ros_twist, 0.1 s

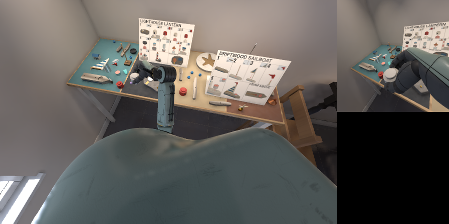R 625 -150 227, 38 62 -68, 85 -53 0, 51, tips 20 19 149, 30 88 150, 8 90 150, -14 51 67. Base. Head -32 63. Camera 85 -34 788, 39 -24 -89, -53 -85 0

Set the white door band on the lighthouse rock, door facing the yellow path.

twist: {linear: {x: 0.014, y: -0.041, z: -0.029}, angular: {x: 0.00, y: 0.00, z: 0.04}}
gripper: {position: 0.036}
thumb: {thumb_x: 0.000, thumb_y: 0.000, thumb_z: 0.000}
index: {index_x: 0.000, index_y: 0.000, index_z: 0.000}
middle: {middle_x: 0.000, middle_y: 0.000, middle_z: 0.000}
ring: {ring_x: 0.000, ring_y: 0.000, ring_z: 0.000}
cmd_vel: {linear: {x: 0.000, y: 0.000}, angular: {z: 0.00}}
head: {pan: 0.00, tilt: 0.00}
